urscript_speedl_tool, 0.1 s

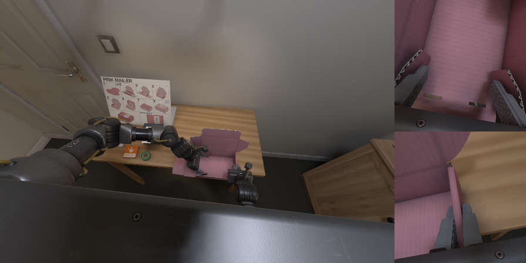R 209 731 249, 8 66 75, 99 0 -10, 9. L 30 742 269, 49 87 -5, -10 0 -99, 88. Base. Head 6 57. Camera 1556, 0 84 55, 100 0 0

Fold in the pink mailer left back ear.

speedl(in_tool([0.000, 0.000, 0.000, 0.00, 0.00, 0.00]), a=5) # right
rq_move(255) # right
speedl(in_tool([0.000, 0.000, 0.000, 0.00, 0.00, 0.00]), a=5) # left
rq_move(51) # left
set_base([0.000, 0.000, 0.00])
set_head([0.00, 0.00])
